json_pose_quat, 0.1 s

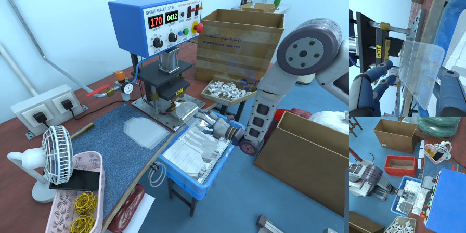R 962 -25 772, 100 -3 -8, -9 -20 -98, 59, tips 18 -40 147, 18 36 147, -18 35 147, -18 -35 147. Camera 704 478 1310, 46 -56 -69, -78 -63 -1
{"arm": {"position": [0.962, -0.025, 0.772], "rotation": [0.419, -0.565, 0.471, -0.532], "gripper": 0.059, "thumb": [0.018, -0.040, 0.147], "index": [0.018, 0.036, 0.147], "middle": [-0.018, 0.035, 0.147], "ring": [-0.018, -0.035, 0.147]}}

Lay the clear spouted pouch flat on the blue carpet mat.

{"arm": {"position": [0.958, -0.025, 0.777], "gripper": 0.051, "thumb": [0.018, -0.035, 0.147], "index": [0.018, 0.031, 0.147], "middle": [-0.018, 0.030, 0.147], "ring": [-0.018, -0.030, 0.147]}}
